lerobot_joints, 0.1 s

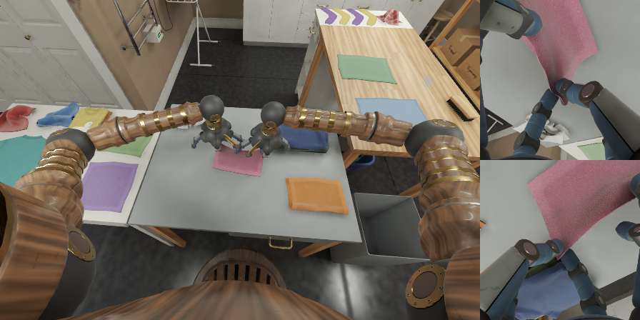R joints 36 72 -104 111 57 -80 72, 622 -50 933, 19 3 -98, 97 14 19, 0, tips 0 -6 179, 116 0 177, 0 14 179, -115 0 177. L joints 47 64 -99 113 51 -90 75, 633 150 935, 19 3 -98, -97 -14 -19, 1, tips 0 6 180, 116 0 177, 1 -15 180, -115 0 177. Torso joints 443. Base. Head 5 58. Camera 106 7 1673, 52 5 -85, 9 -100 0
{"right_j1.pos": 35.6, "right_j2.pos": 71.9, "right_j3.pos": -104.1, "right_j4.pos": 110.9, "right_j5.pos": 57.3, "right_j6.pos": -79.9, "right_j7.pos": 71.8, "right_grip.pos": 0, "right_thumb_x.pos": 0.0, "right_thumb_y.pos": -5.8, "right_thumb_z.pos": 178.6, "right_index_x.pos": 116.0, "right_index_y.pos": -0.1, "right_index_z.pos": 176.5, "right_middle_x.pos": -0.1, "right_middle_y.pos": 14.3, "right_middle_z.pos": 178.9, "right_ring_x.pos": -114.9, "right_ring_y.pos": 0.0, "right_ring_z.pos": 177.3, "left_j1.pos": 47.3, "left_j2.pos": 64.0, "left_j3.pos": -99.3, "left_j4.pos": 112.9, "left_j5.pos": 51.4, "left_j6.pos": -89.6, "left_j7.pos": 75.5, "left_grip.pos": 0, "left_thumb_x.pos": 0.0, "left_thumb_y.pos": 5.7, "left_thumb_z.pos": 179.6, "left_index_x.pos": 115.9, "left_index_y.pos": -0.1, "left_index_z.pos": 177.1, "left_middle_x.pos": 0.6, "left_middle_y.pos": -14.5, "left_middle_z.pos": 179.7, "left_ring_x.pos": -115.1, "left_ring_y.pos": 0.0, "left_ring_z.pos": 177.1, "t1.pos": 443.0, "forward.pos": 0.0, "left.pos": 0.0, "turn_left.pos": 0.0, "pan.pos": 5.0, "tilt.pos": 58.0}

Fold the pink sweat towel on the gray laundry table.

{"right_j1.pos": 38.3, "right_j2.pos": 73.3, "right_j3.pos": -104.7, "right_j4.pos": 115.2, "right_j5.pos": 52.6, "right_j6.pos": -78.9, "right_j7.pos": 73.6, "right_grip.pos": 0, "right_thumb_x.pos": 0.0, "right_thumb_y.pos": 26.1, "right_thumb_z.pos": 153.4, "right_index_x.pos": 116.3, "right_index_y.pos": -0.1, "right_index_z.pos": 176.2, "right_middle_x.pos": -0.3, "right_middle_y.pos": -31.1, "right_middle_z.pos": 141.3, "right_ring_x.pos": -115.0, "right_ring_y.pos": 0.0, "right_ring_z.pos": 177.2, "left_j1.pos": 46.4, "left_j2.pos": 64.6, "left_j3.pos": -99.4, "left_j4.pos": 116.4, "left_j5.pos": 46.5, "left_j6.pos": -90.8, "left_j7.pos": 79.6, "left_grip.pos": 0, "left_thumb_x.pos": 0.0, "left_thumb_y.pos": -27.9, "left_thumb_z.pos": 153.3, "left_index_x.pos": 116.5, "left_index_y.pos": -0.1, "left_index_z.pos": 176.5, "left_middle_x.pos": -0.4, "left_middle_y.pos": 32.7, "left_middle_z.pos": 140.9, "left_ring_x.pos": -115.1, "left_ring_y.pos": 0.0, "left_ring_z.pos": 177.0, "t1.pos": 443.3, "forward.pos": 0.0, "left.pos": 0.1, "turn_left.pos": 0.0, "pan.pos": 4.9, "tilt.pos": 58.0}
